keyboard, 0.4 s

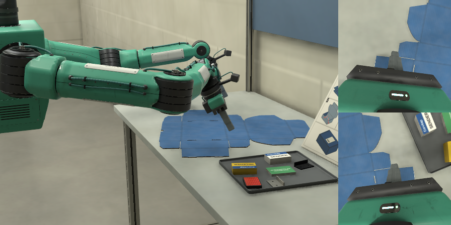R 184 521 1692, 45 89 -1, -3 1 -100, 0. L 209 518 2132, 45 89 -2, -5 0 -100, 0. Base. Camera 602, -1 27 96, 100 3 0

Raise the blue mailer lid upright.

R> d17 f63 s5 L> d12 f63 w2
